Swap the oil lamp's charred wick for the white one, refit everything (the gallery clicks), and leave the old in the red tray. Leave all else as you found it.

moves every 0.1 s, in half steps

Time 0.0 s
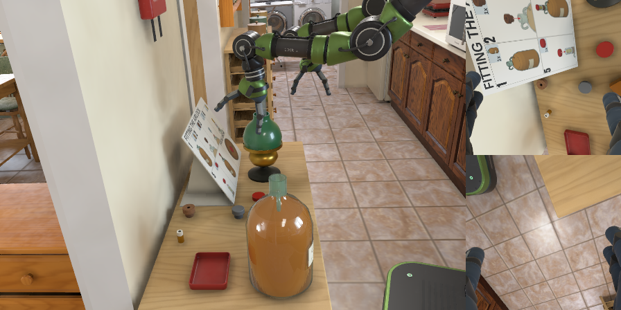C525 R573633672500600500407500537126t500425646i512574647m488574647e629547639 L499617563456588518581548467126t500575645i512426647m488426647e590554526

R504496497t500501500i500499500m500499500 L504498497t500499500i500501500m500501500
R499508492501502504500t500509500i500491500m500491500 L504496497502496500500t500491500i500509500m500509500
R491524483502506512500t500512500i500488500m500488500 L505494495502488498500t500488500i500512500m500512500
R478546471504514520500t500511499i500489499m500489499 L507490493506476497500t500489500i500511500m500511500
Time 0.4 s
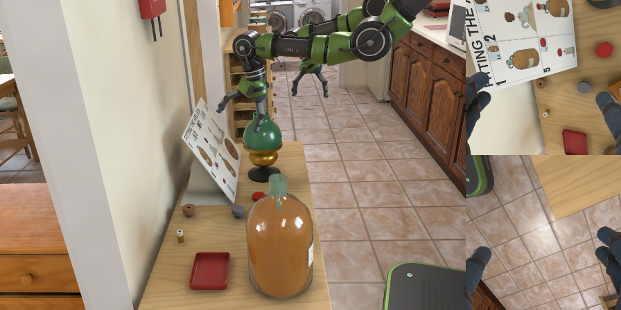C525 R572636671497600501408497539111t500435646i512563647m488563647e629548639 L499616563456588517583548471112t500565646i512436647m488436647e590554526

R466562458505524528500t500510499i500490499m500490499 L508488490507466495500t500489500i500511500m500511500
R458564447505532529500t500511500i500489500m500489500 L510484490509458494500t500489500i500511500m500511500
R454552441505538528500t500512500i500488500m500488500 L510484490509454492500t500489500i500511500m500511500
R452530438506544521500t500512500i500488500m500488500 L510482488511452492500t500489500i500511500m500511500
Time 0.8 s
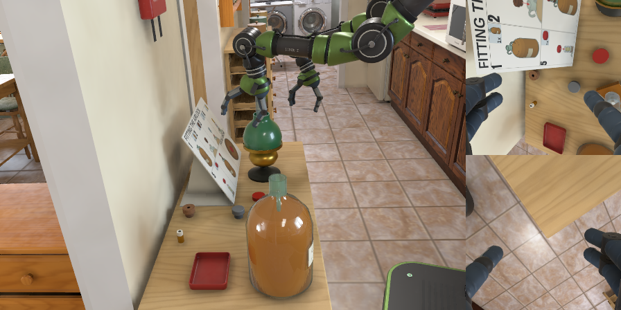C525 R564646663482598506418482555084t500449645i512550647m488550647e631552634 L500614561455589510589545493086t500552646i512449647m488449647e591555525

R453512435505548515500t500507500i500495500m500495500 L510482488511452492500t500489500i500511500m500511500
R455494433504548509500t500522498i500483499m500483499 L510482486511452492500t500489500i500511500m500511500
R461480430503548506500t500505500i500496500m500496500 L510482486511452492500t500489500i500511500m500511500
R462464428502548502500t500517498i500486499m500486499 L510480486511452492500t500500499i500501500m500501500
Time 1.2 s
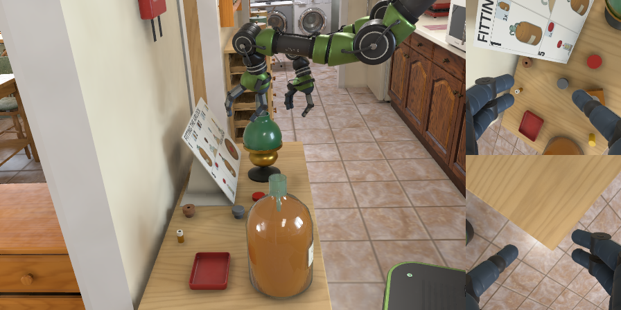C525 R556645652480597514438476574059t500463645i512539646m488539646e632555628 L501611559458591504589541521060t500539646i512462647m488462647e591556524

R466452425502550500500t500492500i500505500m500505500 L512478486511452492500t500487498i500510499m500510499
R467442423501550496500 L514476485509452492500t500495500i500504500m500504500
R470432418501550494500t500489501 L514476485509452492500t500495500i500505500m500505500
R474426415502548491500 L513476483511452492500t500487497i500511498m500511498
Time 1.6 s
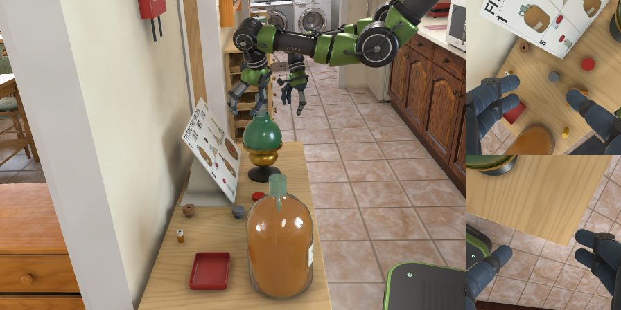C525 R551637641486597519458476588068t500457645i512542646m488542646e632557622 L503608557461592498582536544050t500533645i512467647m488467647e592557522

R478418413504548491500 L513476483511452492500t500501500i500501500m500501500
R481412410504550491500 L513474481511452492500t500503501
R483408410504550491500 L515472481511454492500
R487404407505550493500 L515472481509454494500
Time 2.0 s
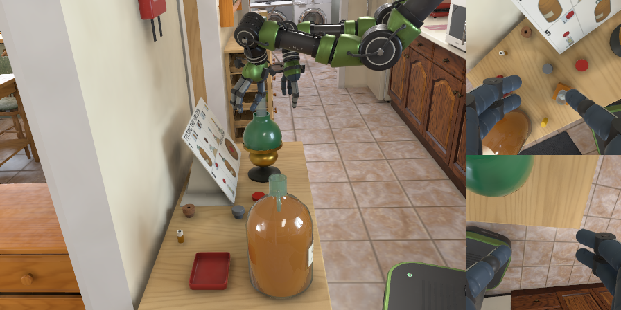C525 R547623626498597524483476595070t500456646i512543646m488543646e631557615 L505604554467594494568528567047t500533645i512468647m488468647e593559520

R489404408505550495500 L517470481509452494500
R491404406504550497500 L516470479509452492500
R493406406502550500500 L516468477511452492500
R493406406500550500500 L518468476511452492500
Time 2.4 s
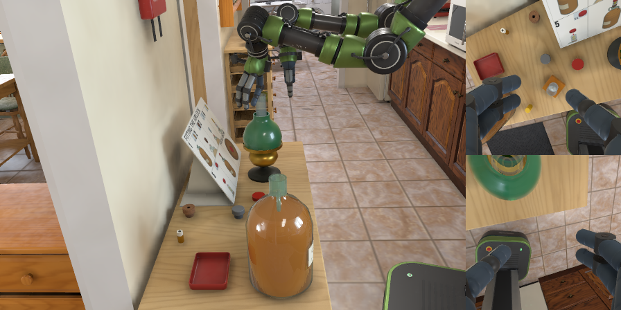C525 R545605609508596526513473595070t500456646i512543646m488543646e630557608 L507599549474596490545521587049t500533646i512468647m488468647e595561517

R493408406498550502500 L518466476511452492500
R493410406497550505500 L518464476511452492500
R493414406496550509500 L518464476509452492500
R491416408494548509500 L520464476509452492500
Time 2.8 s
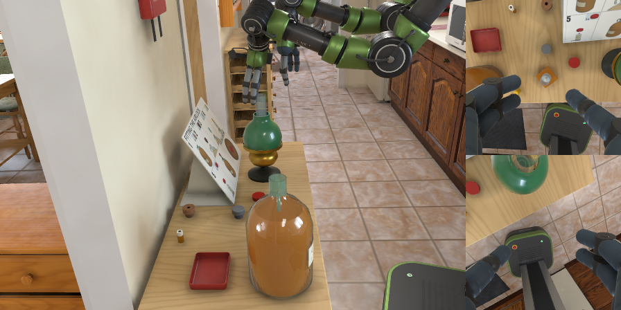C525 R543591593512597522541475588070t500456646i512543646m488543646e628555602 L510594545482598490520514597049t500533646i512468647m488468647e597562515

R489418408490548512500 L520462474509452492500
R487420409486546513500 L521460472511452492500
R485420409485546515500 L521460472511452492500
R485422411483544517500 L523458471511452492500
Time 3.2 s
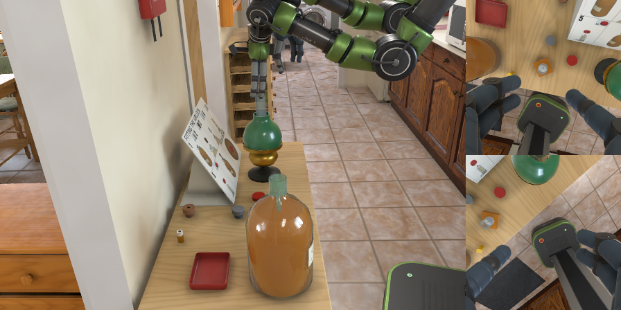C525 R540578577509599512565485575070t500456646i512543646m488543646e626553596 L513587541489599492493507599049t500533646i512468647m488468647e599564512

R484424413481542518500 L523456469509452492500
R486436425483536515500 L523454469509454492500
R489448441486528513500 L524454467509454492500
R493466465492518510500 L524454467509454492500
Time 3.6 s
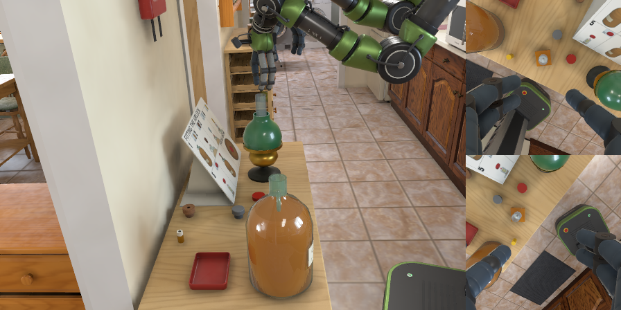C525 R537567564502600502579498561070t500456646i512543646m488543646e625552591 L517580535496600495466503594049t500533646i512468647m488468647e600565510

R499482482495508505500 L524454467509454492500
L523458471509458494500
L518466476507468495500
L514478485504480497500
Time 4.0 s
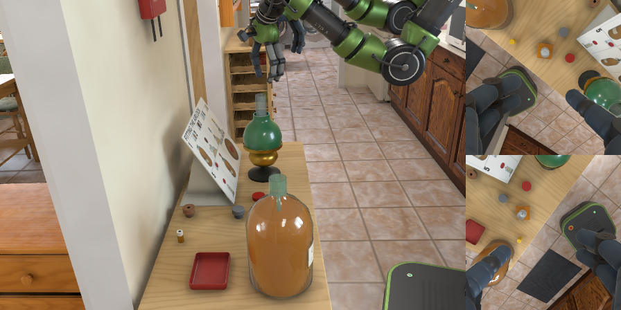C525 R537566563500600500581500559070t500456646i512543646m488543646e625551590 L520574530500600500446500584049t500533646i512468647m488468647e602566508

L507488493502490498500
hold
L504496501
hold
hold
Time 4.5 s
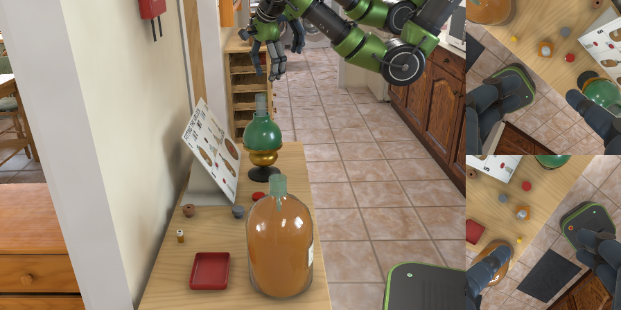C525 R537566563500600500580500559070t500456646i512543646m488543646e625551590 L520573530501600500444500583049t500533646i512468647m488468647e601566507

hold
hold
R506496501 L504498501
R507496503 L506496501
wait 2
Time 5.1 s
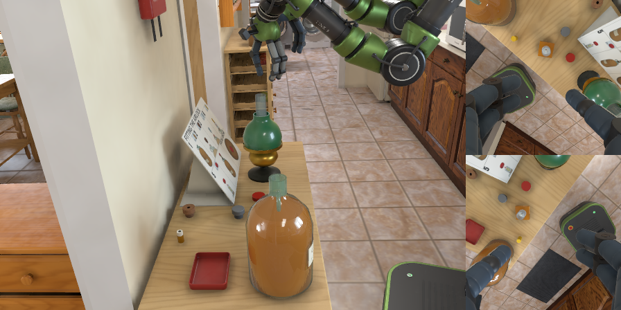C525 R537566563500600500580500559070t500456646i512543646m488543646e625552590 L521573530500600500444500583049t500533646i512468647m488468647e602566507

hold
R504498501
hold
B501500499
B506503490
B517508474
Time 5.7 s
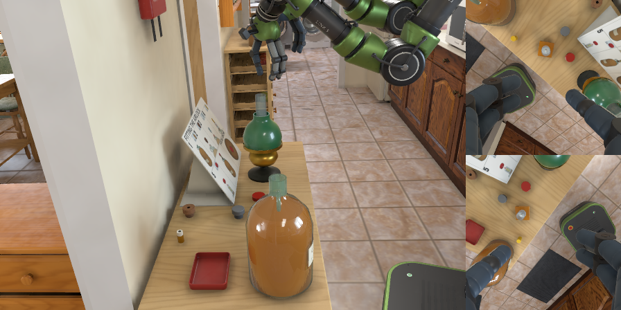C525 R537566563500600500581500559070t500456646i512543646m488543646e625552591 L521572530500600500444500583049t500533646i512468647m488468647e600566508

B530513455
B539517442
B544519435
B544519435
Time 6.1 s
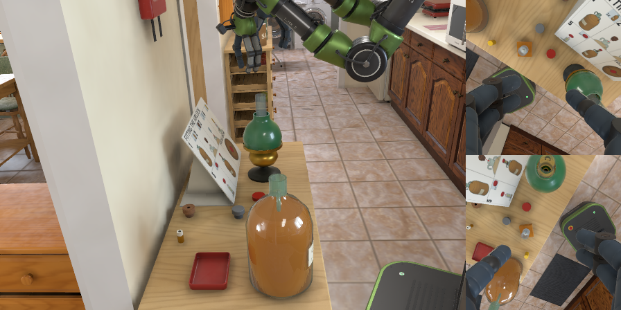C525 R525566587500600500589500546070t500456646i512543646m488543646e617551600 L504573556500600500458500591049t500533646i512468647m488468647e580566522

L503498503 B540516442
B530513455
B518508472
hold
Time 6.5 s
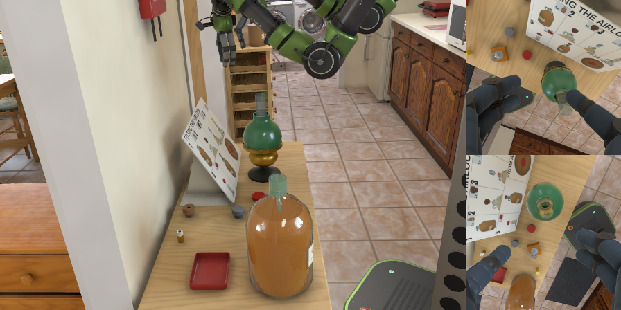C525 R517567610501600500594499533070t500456646i512543646m488543646e611552609 L491573583501600500470501596049t500533646i512468647m488468647e563566537

hold
hold
hold
hold
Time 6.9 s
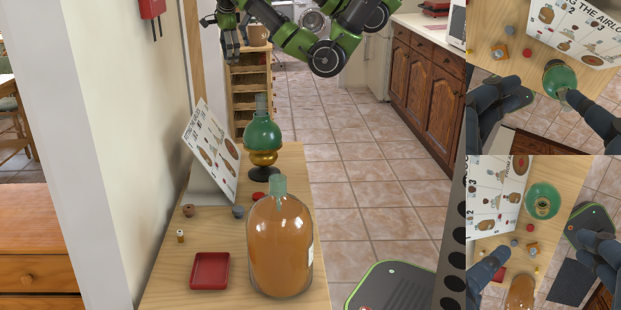C525 R520565608500600500594500533070t500456646i512543646m488543646e611552609 L494572581500600500470500596049t500533646i512468647m488468647e563566537

hold
hold
hold
hold
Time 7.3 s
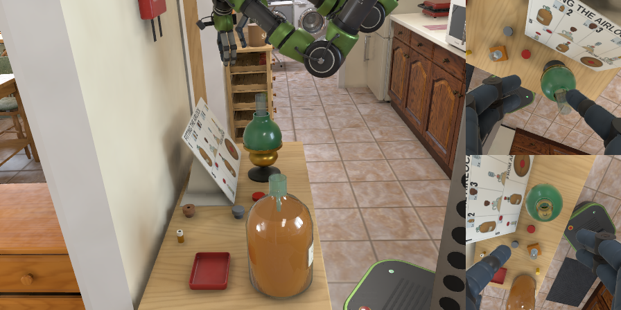C525 R517566610501600500594499533070t500456646i512543646m488543646e610552609 L492573582501600500470500596049t500533646i512468647m488468647e563566537

hold
hold
hold
hold
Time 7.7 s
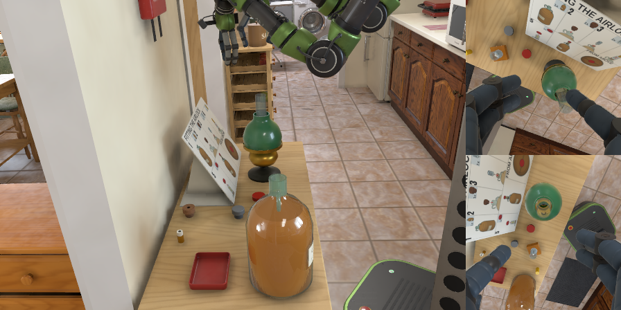C525 R518566609500600500594500533070t500456646i512543646m488543646e610552609 L493572582500600500470500596049t500533646i512468647m488468647e563566537

R501502502 L501502502
R504508500e498508501 L504508500e498508501
R506520499e498522501 L506520499e498522501
R506536499e498538501 L506536499e498538501
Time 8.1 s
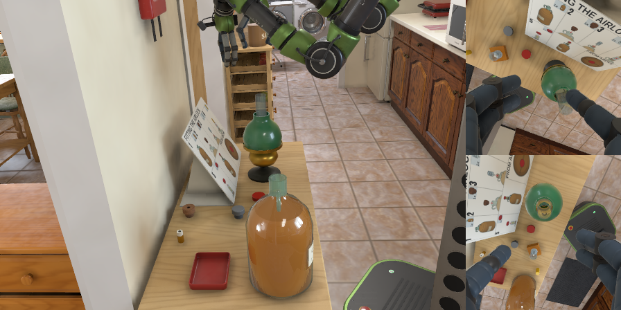C525 R518567609500600500594500533070t500456646i512543646m488543646e610553609 L492574582501600500470500596049t500533646i512468647m488468647e563567537

R504552500e498548501 L504550500e498548501
R503562501e501554502 L503562501e502554499
R503564501e501556502 L501564502e502556499
R503558501e501554502 L503558501e500554500
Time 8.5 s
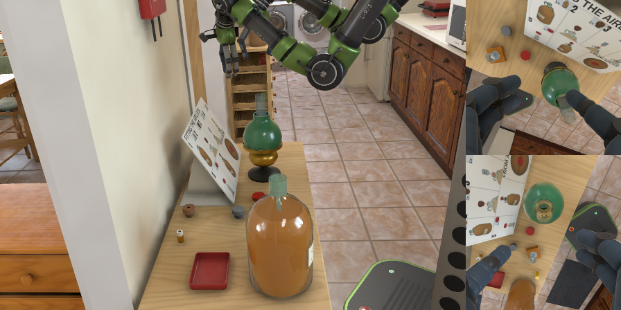C525 R518577609500600500594500533070t500456646i512543646m488543646e611562609 L493584582501600500470500596049t500533646i512468647m488468647e564576537

R504554500e498552501 L504552500e498552501
R504548500e496550502 L504548500e496550502
R504548500e496550502 L504548500e496552502
R504552500e496552502 L504552500e496552502
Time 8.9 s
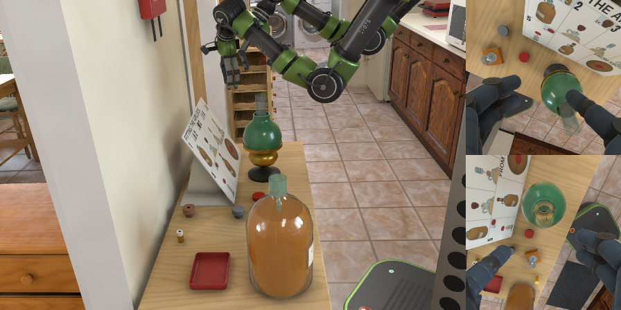C525 R518586609500600500594500533070t500456646i512543646m488543646e611571609 L493593582501600500470500596049t500533646i512468647m488468647e564585537

R503552501e498552501 L503552501e496554502
R503554501e498552501 L503552501e498554501
R503552501e498552501 L503552501e498552501
R504550500e498550501 L504550500e498552501
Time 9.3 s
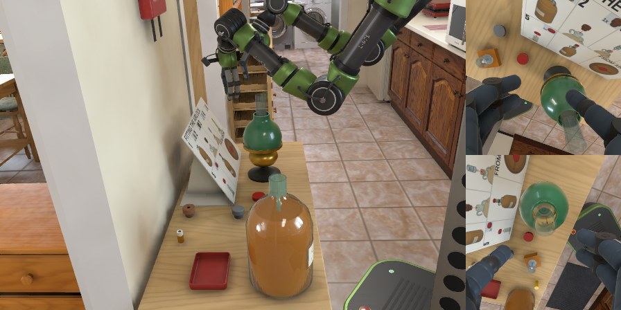C525 R518594609500600500594500533070t500456646i512543646m488543646e611580609 L493601582501600500470500596049t500533646i512468647m488468647e564594537

R504548500e496550502 L504548500e496550502
R504540500e494548501 L504540500e493548504
R503528501e492536502 L503528501e491538505
hold
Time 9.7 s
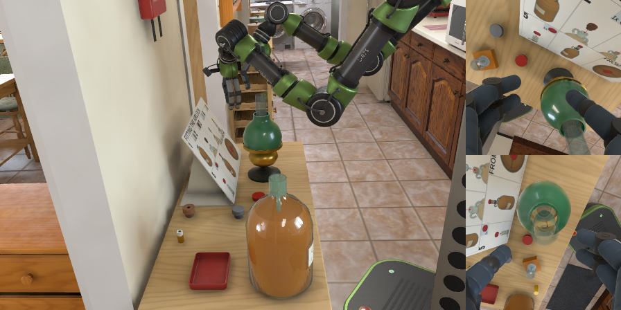C525 R518603609501600500594500533070t500456646i512543646m488543646e611588609 L493609582501600500470500596049t500533646i512468647m488468647e563602537

hold
hold
hold
R505518502
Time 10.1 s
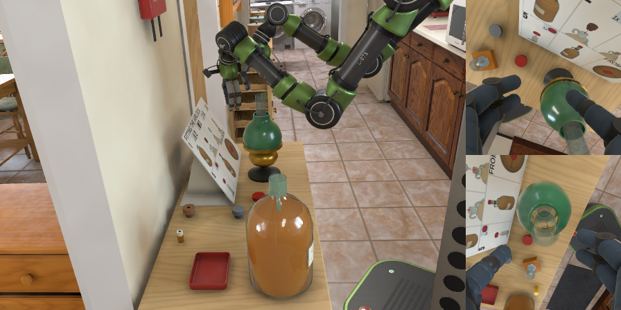C525 R518603609500600500594500533070t500456646i512543646m488543646e610589609 L493610582500600500470500596049t500533646i512468647m488468647e563603537

R505540506
R505574506
R505598504
R505614502
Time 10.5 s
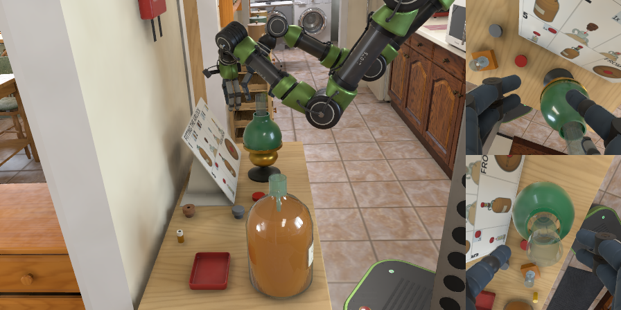C525 R518616610501600500594499533070t500456646i512543646m488543646e614592609 L493610582501600500470500596049t500533646i512468647m488468647e563603537

R504612500
R504592500
R504568500
R503538501
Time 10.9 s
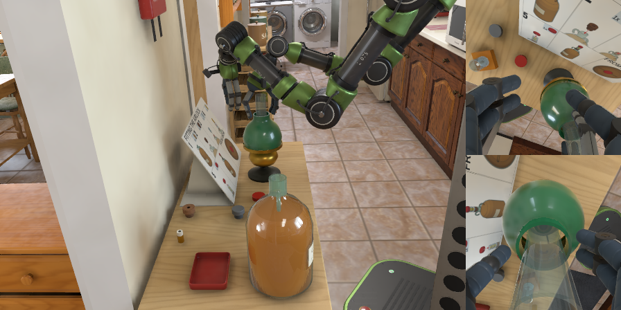C525 R518631610501600500594499533070t500456646i512543646m488543646e618596609 L493610582500600500470500596049t500533646i512468647m488468647e563603537

hold
hold
Rt500504500i500495500m500495500
Rt500512500i500488500m500488500
